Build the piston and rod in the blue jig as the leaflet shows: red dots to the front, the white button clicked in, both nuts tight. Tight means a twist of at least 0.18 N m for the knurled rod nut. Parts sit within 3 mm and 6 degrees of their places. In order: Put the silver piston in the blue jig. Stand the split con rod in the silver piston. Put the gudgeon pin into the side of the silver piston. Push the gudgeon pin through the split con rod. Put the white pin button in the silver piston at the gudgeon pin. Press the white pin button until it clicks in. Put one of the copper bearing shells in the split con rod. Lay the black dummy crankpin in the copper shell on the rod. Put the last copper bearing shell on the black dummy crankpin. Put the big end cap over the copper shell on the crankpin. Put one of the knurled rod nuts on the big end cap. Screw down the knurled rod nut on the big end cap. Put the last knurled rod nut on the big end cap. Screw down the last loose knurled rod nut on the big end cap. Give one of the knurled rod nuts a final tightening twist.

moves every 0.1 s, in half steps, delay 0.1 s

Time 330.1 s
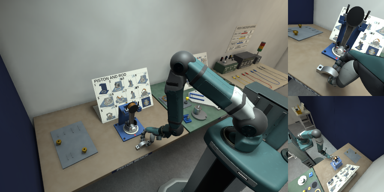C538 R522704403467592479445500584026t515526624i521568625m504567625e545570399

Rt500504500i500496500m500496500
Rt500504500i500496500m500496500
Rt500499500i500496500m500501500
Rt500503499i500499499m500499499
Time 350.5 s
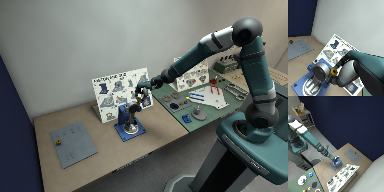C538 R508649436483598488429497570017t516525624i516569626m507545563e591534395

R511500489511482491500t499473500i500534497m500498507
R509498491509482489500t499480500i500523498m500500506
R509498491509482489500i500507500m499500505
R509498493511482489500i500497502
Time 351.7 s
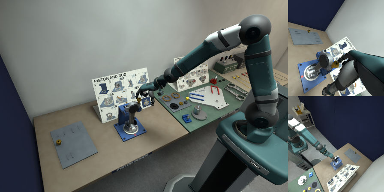C538 R517649433500600500413500550061t515497624i515601624m506543574e595531393

R520500496i499494502
R519500487i500492502
R515502483i501491502
R508502479500498500500i503490502
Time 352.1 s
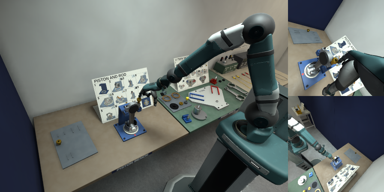C538 R521649433499600500414499551060t515497624i512600625m506543574e598530392

R498500476500494498500
R490500477500494498500i504496501
R482502480500494500500i505499501
R475502484i505503500
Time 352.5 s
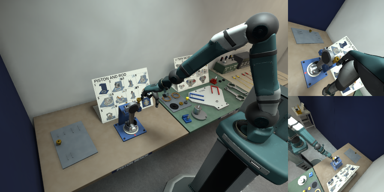C538 R521649429500600500413500549055t515497624i514589626m506543574e597529391

R476500494i502506499
R478500504500498500500i501509499
R479500510i500512498
R481500517500502500500i499515498
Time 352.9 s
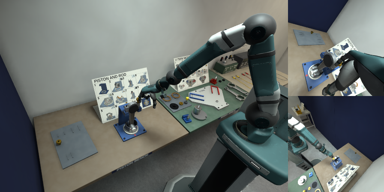C538 R517649428500600500411500547053t515497624i518585627m506543574e595530391

R488500523i499516497
R500500528500506500500i498514497
R510498527i497509498
R517498517500506500500i497503499
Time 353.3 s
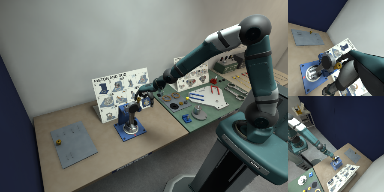C538 R515649432500600500412500548062t515497624i518604624m506543574e594531393

R519500508i496497500
R520500502500504500500i497493501
R520500498500502500500i499491502
R519500489i500491502
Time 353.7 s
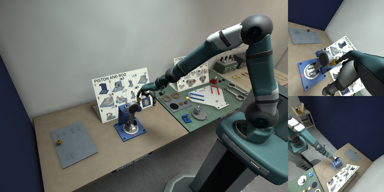C538 R519649433500600500414500551062t515497625i513603623m506543574e597530392

R513500483500498500500i501491502
R506500478500496500500i502491502
R498502478i504492502
R490502477500494500500
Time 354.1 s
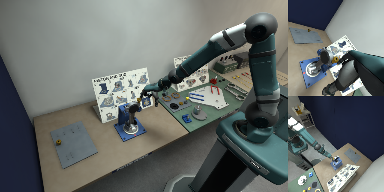C538 R522649431499600500413499550058t515497624i512595625m506543574e598529391

R482502480500494498500
R475502482500494498500i505502501
R473502492i504505500
R476500502i503508500
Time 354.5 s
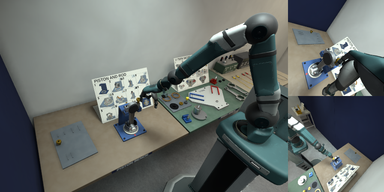C538 R519649428500600500412500548054t515497624i516587627m506543574e596530391

R479500510i502512499
R481500517i500515498
R488500523500502500500i500516497
R498500528500504500500i498515496
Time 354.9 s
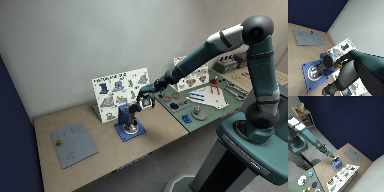C538 R515649429500600500412500547056t515497624i521592627m506543574e594531392

R510498527500506502500
R517498517500506502500i496503499
R517498507500504500500i497499500
R520500502i496496501
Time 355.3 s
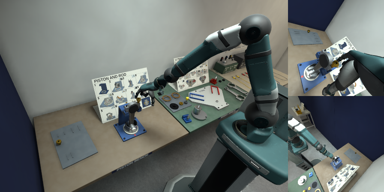C538 R517649433499600500413499550063t515497624i517606623m506543574e595531393

R520502496i496493501
R519502489i497492502
R513500485i499492502
R506498480500498500500i502492502
